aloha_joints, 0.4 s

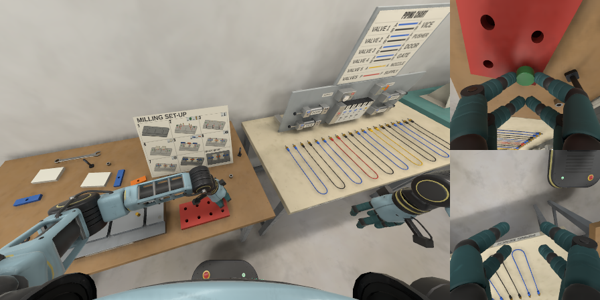R joints 109 120 -119 129 75 -86 -78, 269 -451 161, 0 0 -100, 0 100 0, 40, tips 19 -28 131, 19 28 131, -19 28 131, -19 -28 131. L joints 42 31 -77 107 -136 69 102, 398 9 44, 17 -29 -94, 86 50 0, 20, tips 19 18 130, 19 -18 131, -19 -7 127, -19 9 127. Torso joints 822. Base. Head 0 50. Camera 130 -2 668, 65 0 -76, 0 -100 0
[0.738, 0.546, -1.345, 1.863, -2.382, 1.201, 1.788, 0.18, 0.019, 0.018, 0.130, 0.019, -0.018, 0.131, -0.019, -0.007, 0.127, -0.019, 0.009, 0.127, 1.907, 2.099, -2.080, 2.252, 1.306, -1.508, -1.368, 0.35, 0.019, -0.028, 0.131, 0.019, 0.028, 0.131, -0.019, 0.028, 0.131, -0.019, -0.028, 0.131, 0.822, 0.000, 0.000, 0.000, -0.001, 0.868]

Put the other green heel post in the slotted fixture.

[0.771, 0.624, -1.296, 1.982, -2.317, 1.268, 1.792, 0.05, 0.019, 0.015, 0.130, 0.019, -0.012, 0.130, -0.019, -0.012, 0.130, -0.019, 0.013, 0.129, 1.906, 2.100, -2.080, 2.254, 1.306, -1.508, -1.368, 0.36, 0.019, -0.028, 0.131, 0.019, 0.028, 0.131, -0.019, 0.028, 0.131, -0.019, -0.028, 0.131, 0.822, 0.000, 0.000, 0.000, 0.000, 0.868]
